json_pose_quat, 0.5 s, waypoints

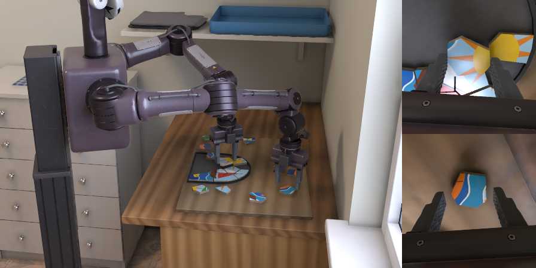R 631 -176 46, 0 0 -100, 67 -74 0, 60. L 479 35 51, 0 0 -100, 99 13 0, 54. Base. Camera 11 -1620 883, 20 90 -39, 97 -22 0
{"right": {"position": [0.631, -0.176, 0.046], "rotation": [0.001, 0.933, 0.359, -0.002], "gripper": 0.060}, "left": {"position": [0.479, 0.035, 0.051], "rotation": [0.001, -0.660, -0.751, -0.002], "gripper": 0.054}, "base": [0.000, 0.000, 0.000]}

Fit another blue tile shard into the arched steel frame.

{"right": {"position": [0.631, -0.176, 0.029], "rotation": [0.001, 0.933, 0.360, -0.002]}, "left": {"position": [0.480, 0.035, 0.039], "rotation": [-0.002, -0.657, -0.754, -0.004], "gripper": 0.041}}
